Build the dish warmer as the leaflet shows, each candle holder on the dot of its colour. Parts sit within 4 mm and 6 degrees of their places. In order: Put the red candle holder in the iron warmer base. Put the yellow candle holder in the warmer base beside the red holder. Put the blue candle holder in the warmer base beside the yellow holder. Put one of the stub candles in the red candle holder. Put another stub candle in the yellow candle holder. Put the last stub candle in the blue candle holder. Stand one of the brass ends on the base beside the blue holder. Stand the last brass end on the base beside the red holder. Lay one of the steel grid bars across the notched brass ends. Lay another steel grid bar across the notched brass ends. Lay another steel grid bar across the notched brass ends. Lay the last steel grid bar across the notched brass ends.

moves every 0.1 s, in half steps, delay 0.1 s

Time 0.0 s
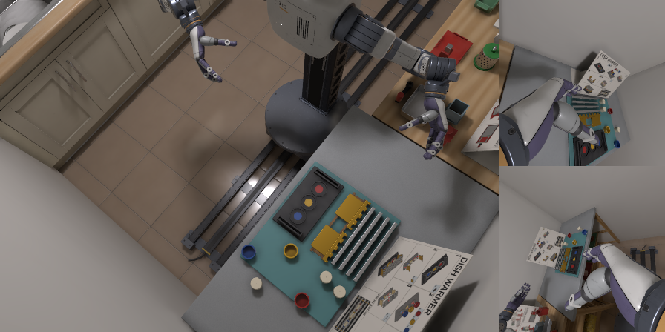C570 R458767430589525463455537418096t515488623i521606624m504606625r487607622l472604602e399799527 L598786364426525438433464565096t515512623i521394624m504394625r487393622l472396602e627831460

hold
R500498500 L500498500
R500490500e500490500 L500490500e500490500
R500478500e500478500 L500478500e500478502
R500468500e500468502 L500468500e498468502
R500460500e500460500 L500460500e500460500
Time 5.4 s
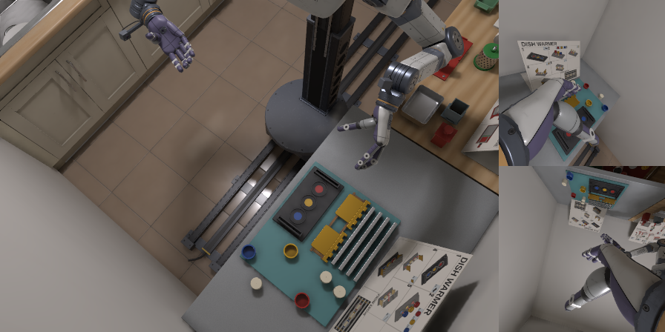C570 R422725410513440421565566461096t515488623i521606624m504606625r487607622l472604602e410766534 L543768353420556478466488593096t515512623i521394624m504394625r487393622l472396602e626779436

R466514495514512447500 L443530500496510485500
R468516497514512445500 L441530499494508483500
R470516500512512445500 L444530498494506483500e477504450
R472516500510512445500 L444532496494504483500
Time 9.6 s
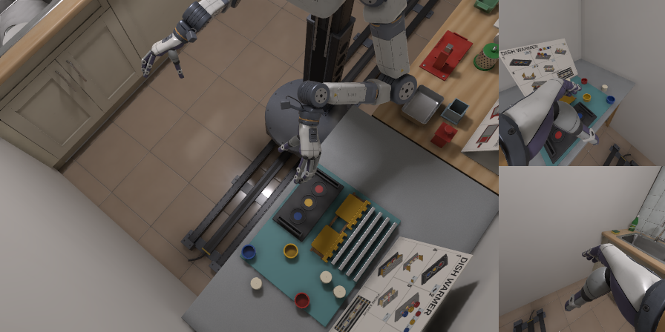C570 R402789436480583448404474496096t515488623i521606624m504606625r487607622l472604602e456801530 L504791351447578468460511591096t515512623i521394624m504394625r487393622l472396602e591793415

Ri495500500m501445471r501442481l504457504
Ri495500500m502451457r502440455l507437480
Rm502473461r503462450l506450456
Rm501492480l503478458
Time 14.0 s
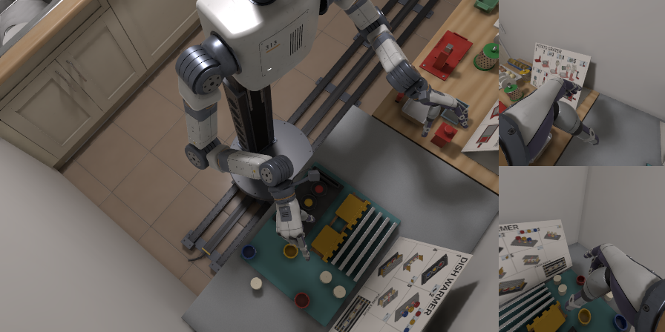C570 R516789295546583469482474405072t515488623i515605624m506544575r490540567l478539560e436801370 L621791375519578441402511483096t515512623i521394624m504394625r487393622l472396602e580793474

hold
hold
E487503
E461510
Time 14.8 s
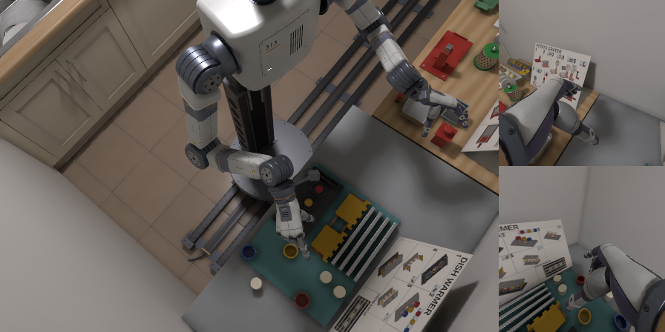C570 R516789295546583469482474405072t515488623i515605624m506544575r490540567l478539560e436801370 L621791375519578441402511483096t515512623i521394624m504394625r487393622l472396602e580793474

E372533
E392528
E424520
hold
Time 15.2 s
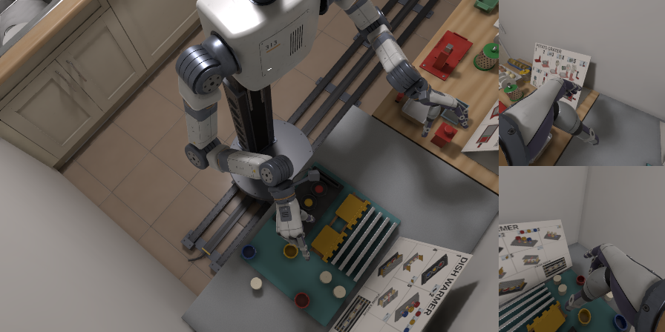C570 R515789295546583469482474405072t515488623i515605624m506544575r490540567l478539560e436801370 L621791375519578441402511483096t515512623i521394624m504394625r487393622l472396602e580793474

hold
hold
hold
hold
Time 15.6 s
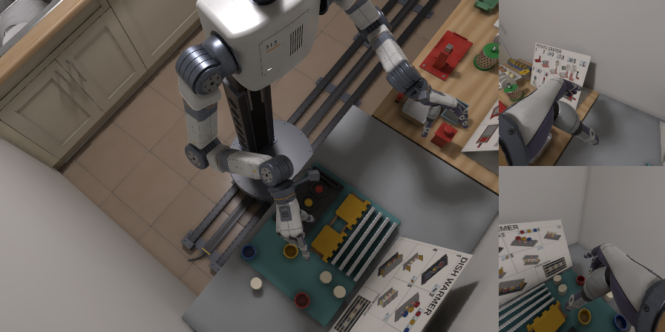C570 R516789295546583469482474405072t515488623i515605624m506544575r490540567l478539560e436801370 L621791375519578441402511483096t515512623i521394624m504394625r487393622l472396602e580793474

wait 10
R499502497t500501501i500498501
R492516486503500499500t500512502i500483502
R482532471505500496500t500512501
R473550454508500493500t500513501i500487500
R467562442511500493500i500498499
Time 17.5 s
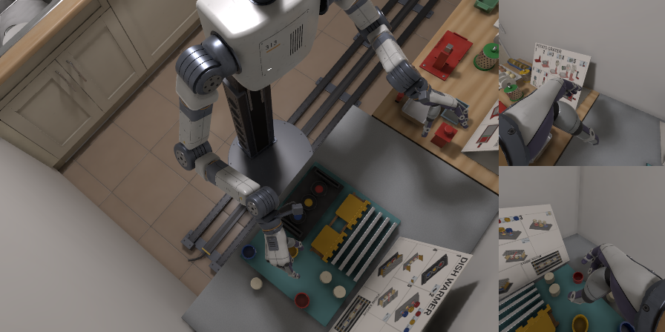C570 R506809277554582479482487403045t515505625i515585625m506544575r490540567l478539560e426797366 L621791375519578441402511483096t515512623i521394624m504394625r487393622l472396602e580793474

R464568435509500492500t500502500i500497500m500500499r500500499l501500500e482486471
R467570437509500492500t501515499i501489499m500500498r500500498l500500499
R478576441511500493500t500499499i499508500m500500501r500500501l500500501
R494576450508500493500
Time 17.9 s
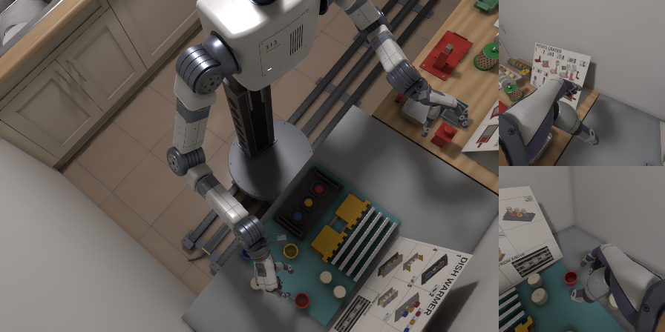C570 R498825263559580486482497402031t516514624i516575625m506544573r490540565l479539559e424794359 L621791375519578441402511483096t515512623i521394624m504394625r487393622l472396602e580793474

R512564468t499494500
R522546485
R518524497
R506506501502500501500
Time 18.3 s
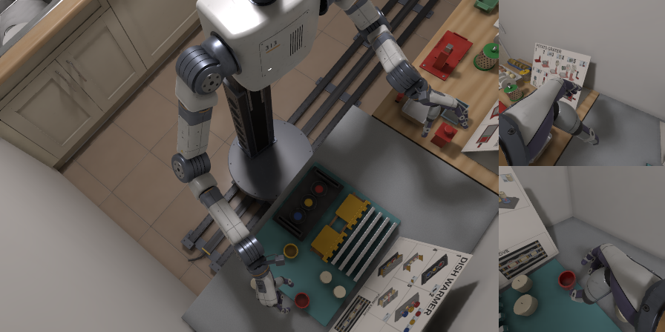C570 R501837257561579488482500402041t515509624i515584625m506544574r490540566l479539560e430794356 L621791375519579441402511483096t515512623i521394624m504394625r487393622l472396602e580793474

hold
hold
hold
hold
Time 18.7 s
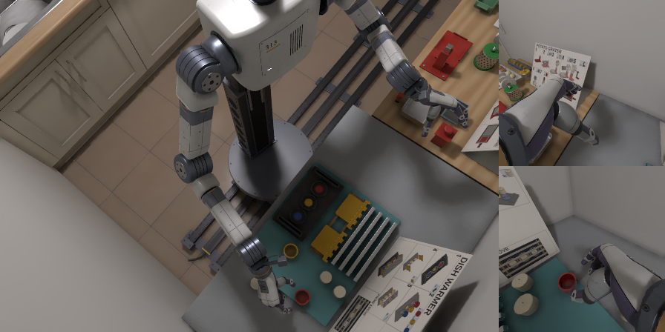C570 R501837257560579489482500402041t515508624i515584625m506544574r490540566l479539560e430794355 L621791375519578441402511483096t515512623i521394624m504394625r487393622l472396602e580793474

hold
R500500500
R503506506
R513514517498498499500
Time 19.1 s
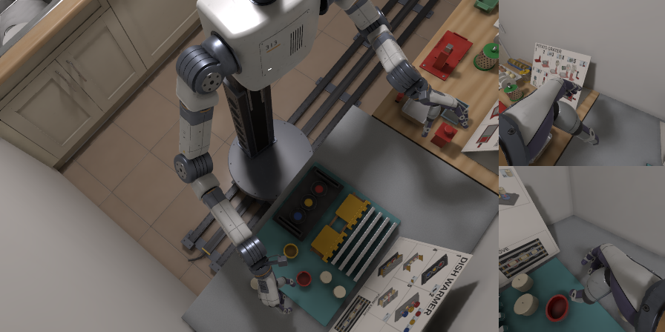C570 R501837257560579489482500402041t515508624i515584625m506544574r490540566l479539560e430795356 L621791375519578441402511483096t515512623i521394624m504394625r487393622l472396602e580793474

R522524522
R526530515
R527532506
R523528500
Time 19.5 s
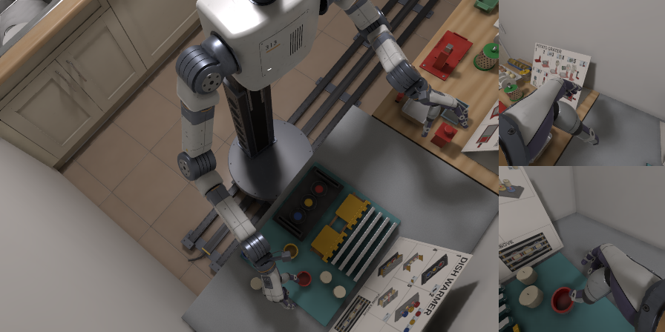C570 R506843261561579489482500402041t515508624i515584625m506544574r490540566l479539560e434797358 L621791375519578441402511483096t515512623i521394624m504394625r487393622l472396602e580793474

R516522496
R515520497
R510512499
R504506500
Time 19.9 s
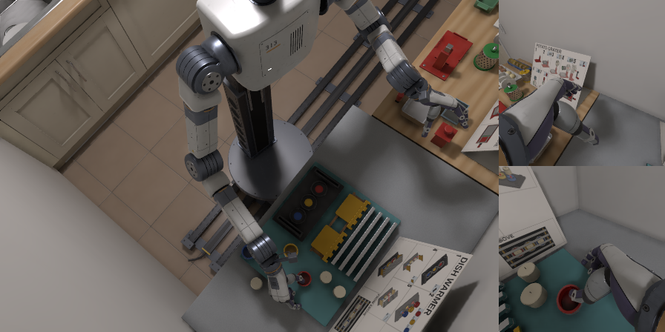C570 R510848260561579489483500402041t515508624i515584625m506544574r490540566l479539560e439797358 L621791375519579441402511483096t515512623i521394624m504394625r487393622l472396602e580793474

hold
hold
hold
R487486502
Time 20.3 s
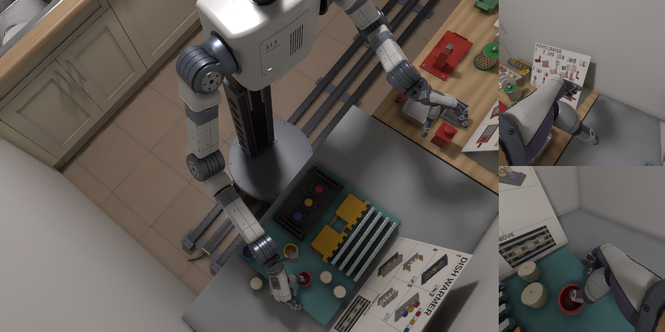C570 R510848260561579489483500402041t515508624i515584625m506544574r490540566l479539560e439797358 L621791375519578441402511483096t515512623i521394624m504394625r487393622l472396602e580793474

R476470505
R470458513500498500500
R468458523500496500500e447492511
R484474539500494500500e456496521
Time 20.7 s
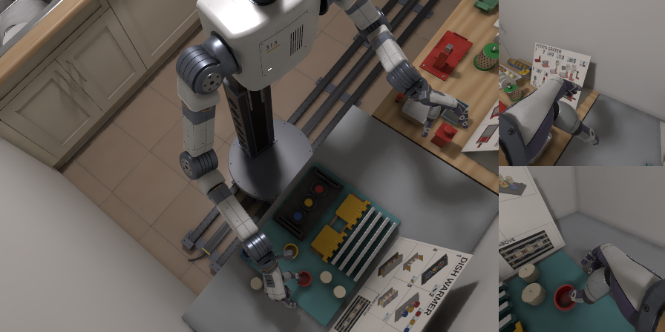C570 R504840263561579490484500401041t515508624i515584625m506544574r490540566l479539560e430796360 L621791375519578441402511483096t515512623i521394624m504394625r487393622l472396602e580793474

R505496551502492501500e477504528
R522518545502494501500e499510525
R530532529499496502500
R528532512
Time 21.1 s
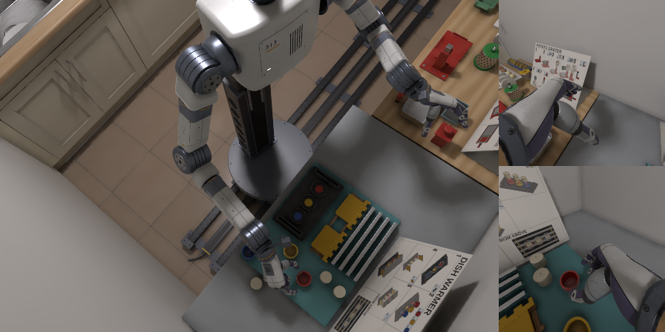C570 R507843272560579492488500401041t515508624i515584625m506544574r490540566l479539560e429798365 L621791375519578441402511483096t515512623i521394624m504394625r487393622l472396602e580793474

R521524500
R515520497
R513520498
R510512499
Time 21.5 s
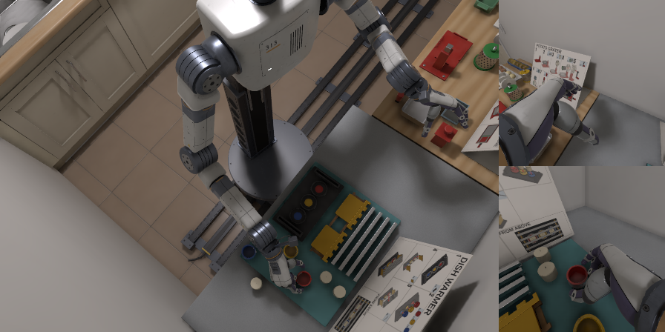C570 R511848272560579493488500401041t515508624i515584625m506544574r490540566l479539560e434799365 L621791375519578441402511483096t515512623i521394624m504394625r487393622l472396602e580793474

hold
R500500500
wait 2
Rt500506500i500494500
hold
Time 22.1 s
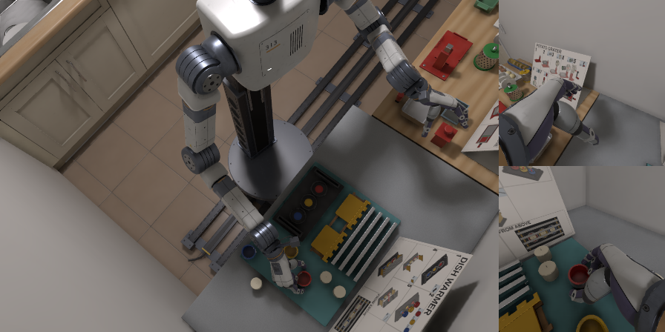C570 R512848272560579492488500401041t515509624i515584625m506544574r490540566l479539560e434799365 L621791375519578441402511483096t515512623i521394624m504394625r487393622l472396602e580793474

Rt500506500i500494500
Rt500504500i500495500
Rt500503500i500495500
Rt500503500i500495500
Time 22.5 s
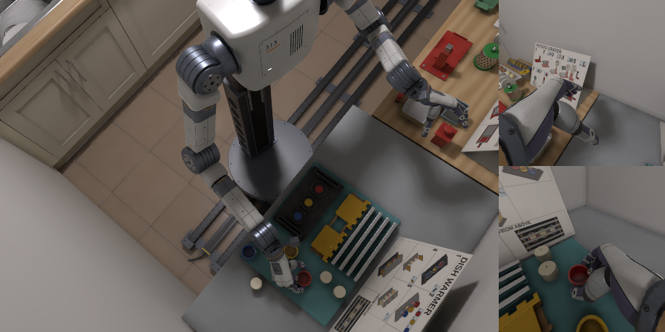C570 R512848272560579492488500401030t515515624i515576625m506544574r490540566l479539560e434799365 L621791375519578441402511483096t515512623i521394624m504394625r487393622l472396602e580793474

Rt501502500i501498500
Rt501509499i501492499m500500498r500500498l500500498
Rt501515498i502486498m500500497r500500497
Rt501517497i502484497m500500497l501500497
R500490500t501518497i502482496m500500497r500500497
R500472500m500500497r500500497l501501497
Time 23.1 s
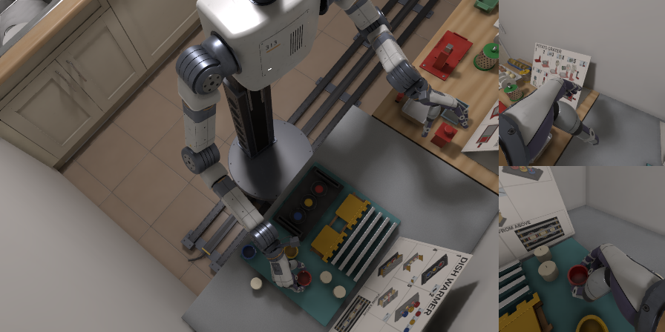C570 R512848272560579493488500401027t515517624i516575625m506544571r490540563l479539557e434799365 L621791375519578441402511483096t515512623i521394624m504394625r487393622l472396602e580793474

R500448504m500500497r500500497
R502428513500498500500m500500497r500500497l500500498
R509430533501492503500m500500497r500500497l500500498
R517452563500486504500
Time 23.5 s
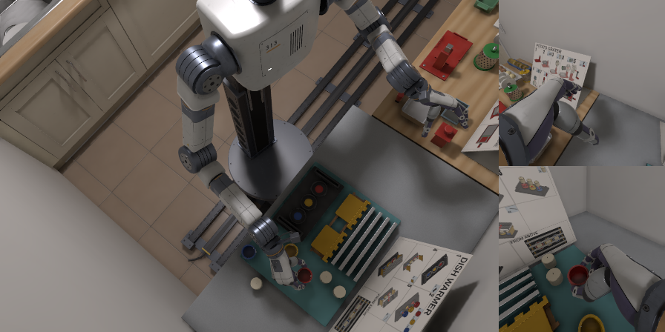C570 R512836274560580493489499401028t515517624i516574625m506544567r490540560l479540554e432799365 L621791375519578441402511483096t515512623i521394624m504394625r487393622l472396602e580793474

R522474586499484506500m500500497r500501498l500501498e471500530
R523488596500482507500e475502536
R523496596500480507500e479504536
R526500596499480506500t502518497m500501498r499501499l500501499e483504537
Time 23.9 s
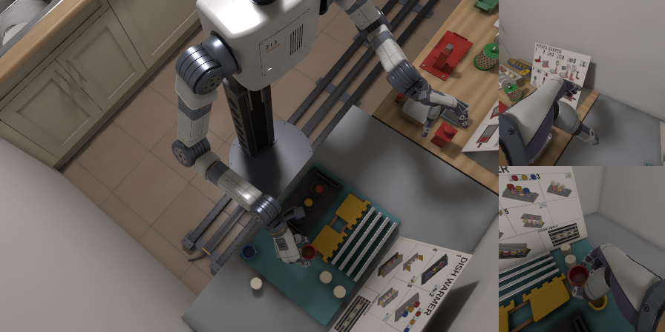C570 R517831296556583501504499400028t515517624i516574625m506544564r491541558l479541552e425799373 L621791375519578441402511483096t515512623i521394624m504394625r487393622l472396602e580793474

R526500596498480508500e486502536
R526500596499482509500e490502533
R524500595500482507500r500501499
R525500597500480507500
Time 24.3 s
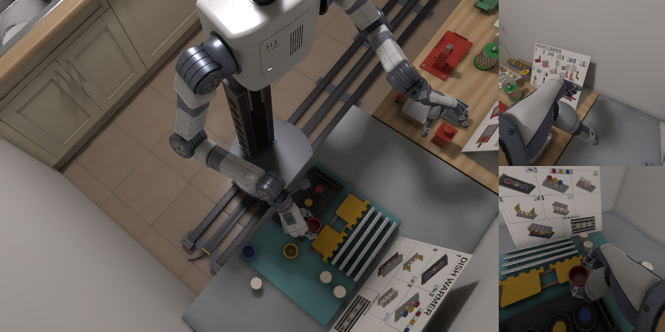C570 R522831317550586508518498402028t515517624i516574625m506545563r490542557l478542551e423800381 L621791375519578441402511483096t515512623i521394624m504394625r487393622l472396602e580793474

R525498597500480507500
R524498595499482506500
R523506592499482506500
R523520587500482507500
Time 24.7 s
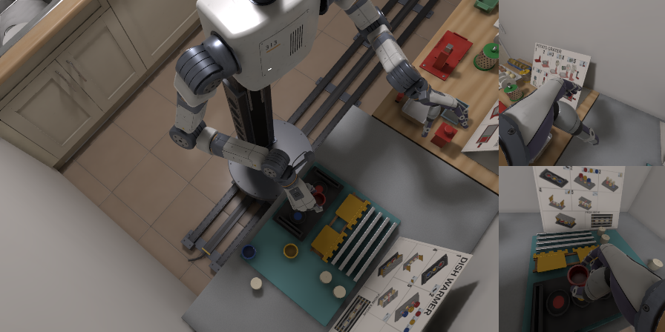C570 R527831338544589513531499405028t515517624i516574625m506545562r490542556l478542551e423800390 L621791375519578441402511483096t515512623i521394624m504394625r487393622l472396602e580793474

R518534568501486505500
R510544536501492503500
R503536511
R501518503
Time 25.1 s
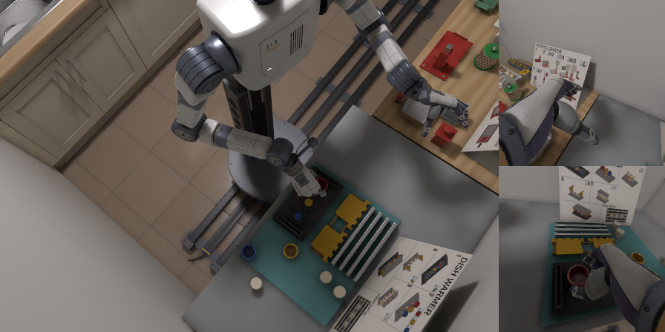C570 R530839348540590517538500407028t515517624i516574625m506545562r490542556l478542551e423801394 L621791375519578441402511483096t515512623i521394624m504394625r487393622l472396602e580793474

hold
hold
hold
R498506499497500501500
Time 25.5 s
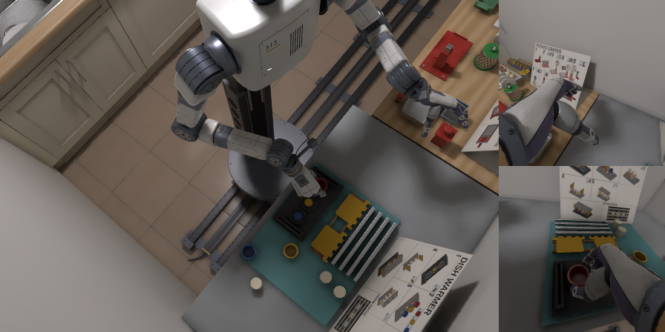C570 R530840348540590517538500407028t515517624i516574625m506545562r490542556l478542551e423801394 L621791375519578441402511483096t515512623i521394624m504394625r487393622l472396602e580793474

R498514496e498498496
R499514497e498500496
R501510498
R503508502501502498500
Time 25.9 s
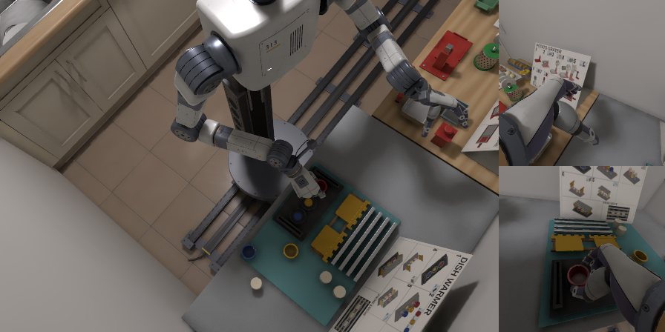C570 R530842348540590516538499407028t515517624i516574625m506545562r490542556l478542551e423801394 L621791375519579441402511483096t515512623i521394624m504394625r487393622l472396602e580793474

R507506504503502495500
R502508501505500487500
R495512497508500479500
R489514496509500477500
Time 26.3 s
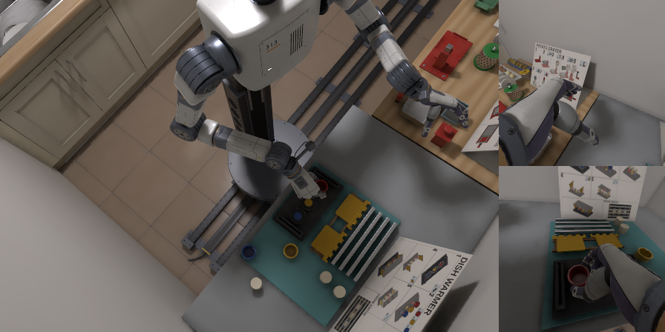C570 R530844348548586518537499407028t515517624i515574625m506545562r490542556l478542551e421800394 L621791375519578441402511483096t515512623i521394624m504394625r487393622l472396602e580793474

R490512497509500480500
R497506498505500487500
hold
hold
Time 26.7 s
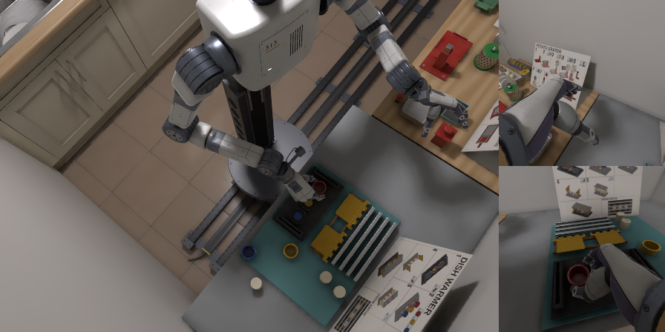C570 R529845348557579522537499407028t515517624i515574625m506545562r490542556l478542551e417798393 L621791375519578441402511483096t515512623i521394624m504394625r487393622l472396602e580793474

hold
Rt501514498i501487498
Rt500505500i500496500
Rt500499500i500501500
Rt500497500i500503500
Rt500495500i500504500
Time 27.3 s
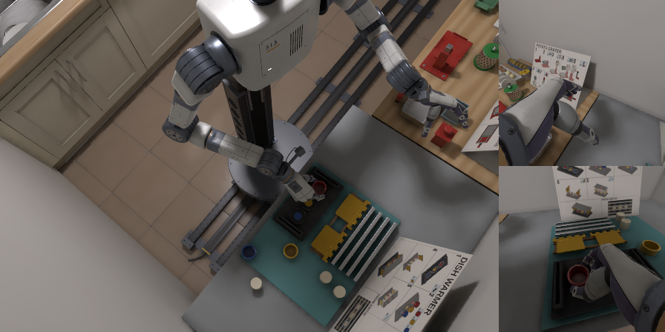C570 R529845348557579522537499407030t515516624i515576625m506545562r490542556l478542551e417798393 L621791375519578441402511483096t515512623i521394624m504394625r487393622l472396602e580793474

Rt500492500i500509500m500499505r500500503l500499501
Rt500494500i500507500m500498507r500499504l501498505
Rt500497500m500499508r500498507l500499504
Rm500500506l500499503
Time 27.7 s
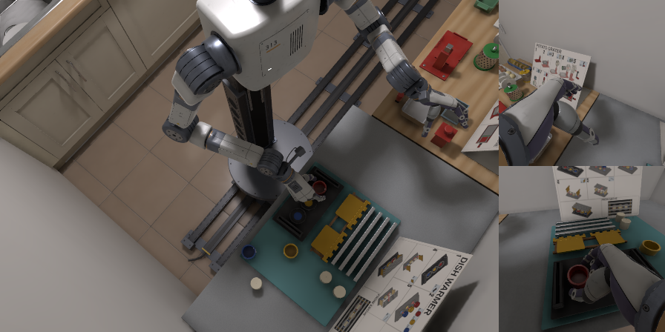C570 R529845348557579522537499407041t515508624i515584625m506543568r490541560l479540554e417798393 L621791375519578441402511483096t515512623i521394624m504394625r487393622l472396602e580793474

Rm500500505r500499505l500500502
R498498499m500500503r500500502
R497478498r500500502l500500502
R493454496
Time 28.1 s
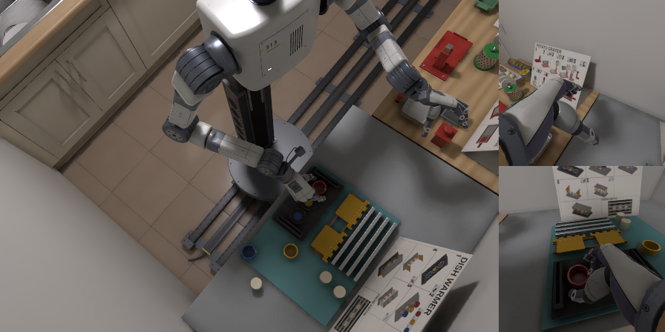C570 R529845347557579522537499407041t515508624i515585625m506543574r490540565l478540557e416798392 L621791375519578441402511483096t515512623i521394624m504394625r487393622l472396602e580793474

R480436482500504500500l500500502
R467432465502512501500e474488485
R453452445501520503500
R440478428499524502500
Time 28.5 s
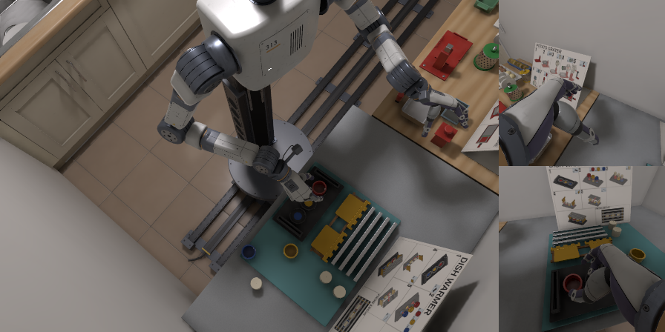C570 R524831342558580519531500405041t515508624i515585625m506543574r490540566l478540559e411796390 L621791375519578441402511483096t515512623i521394624m504394625r487393622l472396602e580793474

R437494422499526502500l501499501
R438498420501528503500
R436498419501530503500
R437496422501528503500e493496496
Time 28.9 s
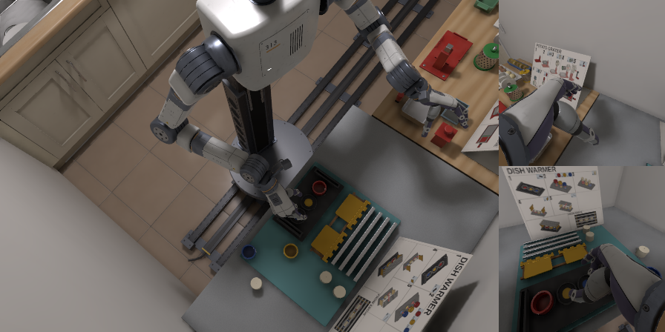C570 R510829324559581507512500401041t515508624i515585625m506543574r490540566l479539560e408794391 L621791375519578441402511483096t515512623i521394624m504394625r487393622l472396602e580793474

R435496421500528504500e494496490
R438498420498528503500e502500489
R447510421499528502500e515508490
R460522426501526503500e528514488
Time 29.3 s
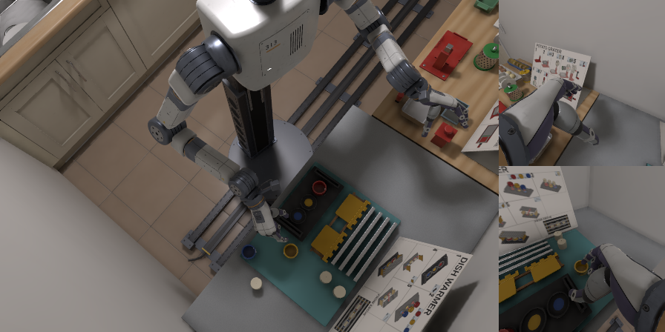C570 R496829306557582494490500400041t515508624i515585625m506543574r490540566l479539560e408794388 L621791375519578441402511483096t515512623i521394624m504394625r487393622l472396602e580793474

R489532447499518502500e536518490
R514538476499508502500
R516526493
R507508500
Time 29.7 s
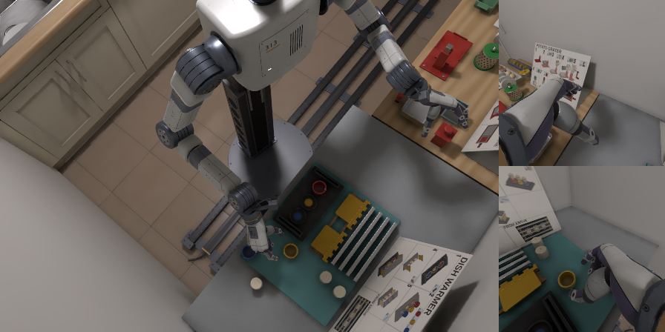C570 R494836296556582489480500402041t515508624i515585625m506543574r490540566l479539560e415797387 L621791375519579441402511483096t515512623i521394624m504394625r487393622l472396602e580793474

hold
hold
hold
hold
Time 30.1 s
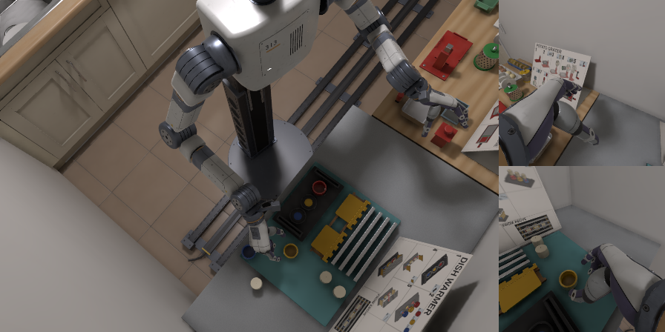C570 R494836296555582488480500402041t515508624i515585625m506543574r490540566l479539560e415797387 L621791375519578441402511483096t515512623i521394624m504394625r487393622l472396602e580793474

R510516499
R521532496
R526540494
R526540494
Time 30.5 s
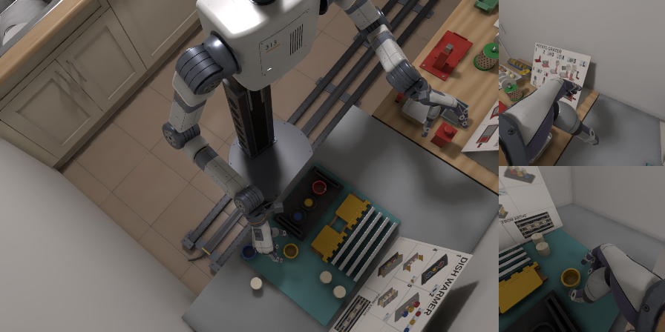C570 R498842296555582488480500402041t515508624i515585625m506543574r490540566l479539560e420799387 L621791375519578441402511483096t515512623i521394624m504394625r487393622l472396602e580793474

R523534497
R518524497
R508514498
R503504499
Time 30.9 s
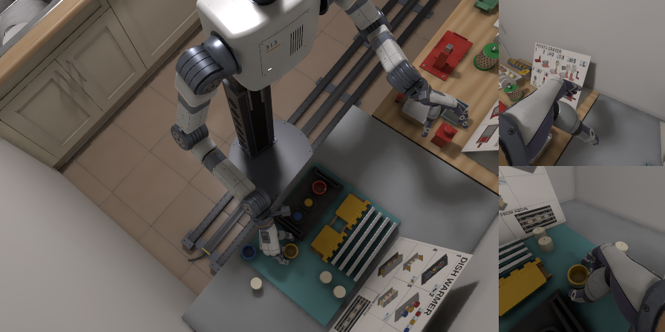C570 R502848295555583488480500402041t515508624i515585625m506543574r490540566l479539560e424801386 L621791375519578441402511483096t515512623i521394624m504394625r487393622l472396602e580793474

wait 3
Rt500504500i500495500
R500500500501500498500
Rt500504500i500495500
Rt500504500i500495500
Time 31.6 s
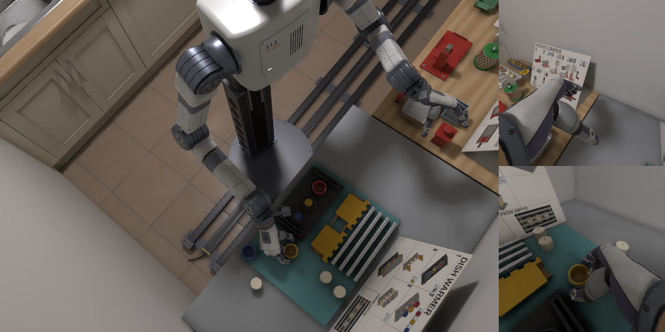C570 R502848295556582489480500402036t515511624i515580625m506543574r490540566l479539560e424801386 L621791375519578441402511483096t515512623i521394624m504394625r487393622l472396602e580793474

Ri500495500
Rt500503500i500495500
Rt500504500i500495500
Rt499500500i500499500
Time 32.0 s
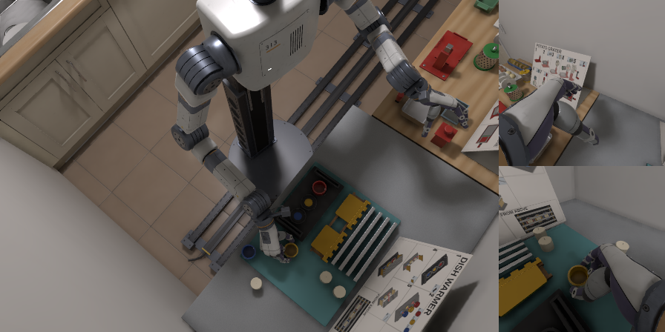C570 R502848295556582489480500402030t515515625i515575626m506543574r490540566l479539560e424801386 L621791375519578441402511483096t515512623i521394624m504394625r487393622l472396602e580793474

Rt500506499i500494499m500500499r500500499l500500499
Rt501513498i502487497m500500497r500500497l500500497
R500498500t501518497i502483496l501500497
R500482500m500500497r500500497
R500462500t501518497i501483497m500500497r500500497l501501497
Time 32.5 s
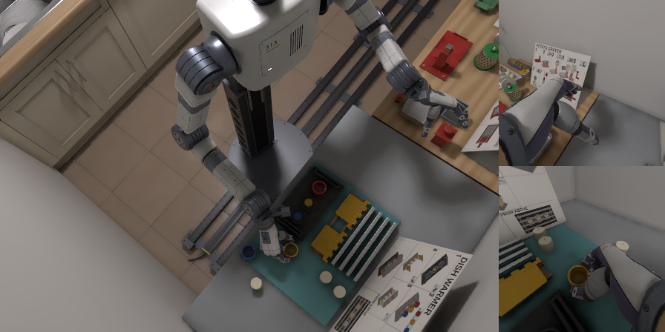C570 R502846295556582489480500402028t515516624i515574625m506543571r490540563l479539557e424801386 L621791375519579441402511483096t515512623i521394624m504394625r487393622l472396602e580793474

R503438506499498502500m500500497
R508424518501496503500t502518497m500500497r500500497l500500498e480492491
R520438546500488507500m500500497r500500497l500500498
R532462572498480511500
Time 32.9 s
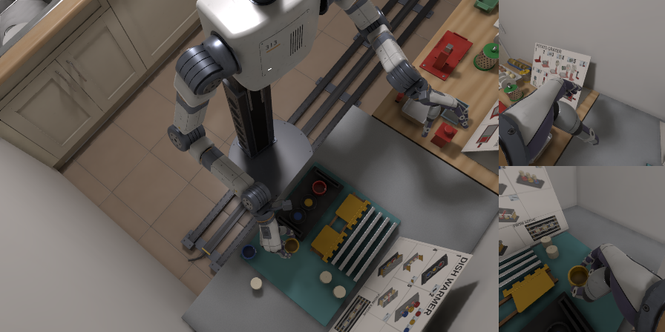C570 R504832300554584491484500401028t515516624i514574625m506544567r490540560l479539554e421799385 L621791375519578441402511483096t515512623i521394624m504394625r487393622l472396602e580793474

R539482585500476512500m500500497r500501498l500501498
R543494590502476513500
R542500591501476514500e500500516
R540502590499474513500t501518497m500501498r499501499l500501499
